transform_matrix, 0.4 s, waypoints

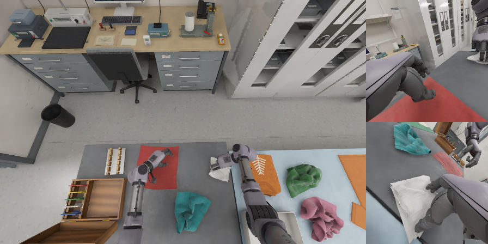R 332 -259 817, 0 -1 -100, -20 98 -1, 95, tips 11 -7 124, 26 103 125, 5 103 125, -11 41 66, -27 38 60. L 374 82 890, 8 -47 -88, -86 42 -30, 43, tips 15 -18 124, 23 -76 125, 5 -76 125, -11 -40 66, -27 -37 59. Base. Camera 220 -2 1777, 41 -1 -91, -3 -100 0
right matrix: -0.980 -0.199 0.004 0.332 -0.199 0.980 -0.013 -0.259 -0.002 -0.013 -1.000 0.817; gripper: 0.095; thumb: 0.011 -0.007 0.124; index: 0.026 0.103 0.125; middle: 0.005 0.103 0.125; ring: -0.011 0.041 0.066; little: -0.027 0.038 0.060
left matrix: -0.508 -0.858 0.081 0.374 -0.779 0.417 -0.468 0.082 0.367 -0.301 -0.880 0.890; gripper: 0.043; thumb: 0.015 -0.018 0.124; index: 0.023 -0.076 0.125; middle: 0.005 -0.076 0.125; ring: -0.011 -0.040 0.066; little: -0.027 -0.037 0.059
base: 0.000 0.000 0.000

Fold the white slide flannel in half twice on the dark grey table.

right matrix: -0.980 -0.199 0.005 0.332 -0.199 0.980 -0.014 -0.259 -0.002 -0.015 -1.000 0.822; gripper: 0.096; thumb: 0.011 -0.008 0.124; index: 0.025 0.103 0.125; middle: 0.005 0.104 0.126; ring: -0.011 0.041 0.065; little: -0.027 0.037 0.059
left matrix: -0.508 -0.858 0.080 0.374 -0.778 0.416 -0.470 0.082 0.370 -0.301 -0.879 0.890; index: 0.024 -0.076 0.125; ring: -0.012 -0.040 0.065
